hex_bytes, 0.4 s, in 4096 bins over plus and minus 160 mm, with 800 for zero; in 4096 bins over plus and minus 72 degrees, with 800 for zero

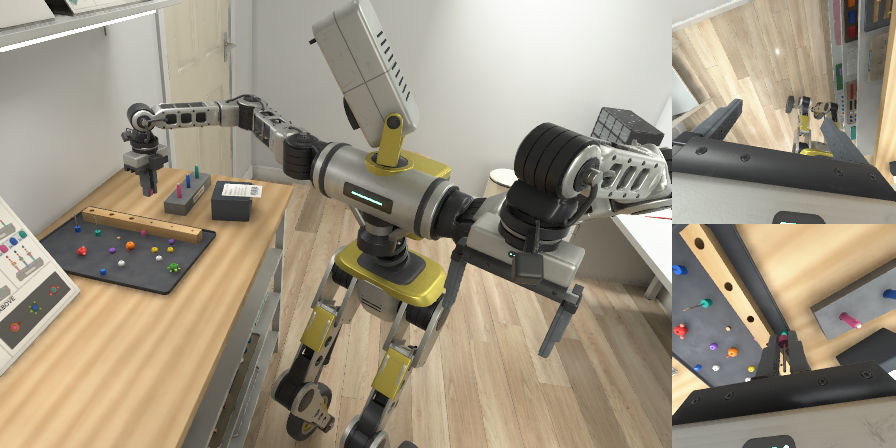R -454 637 1149, 0 100 0, 43 0 90, 13. L 231 368 418, 0 100 0, -81 0 58, 110. Base. Camera 742, 5 52 85, 99 -10 0

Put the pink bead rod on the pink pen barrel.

7C7BFF6C07FB7F97EBEB0800800800800800800000800800800
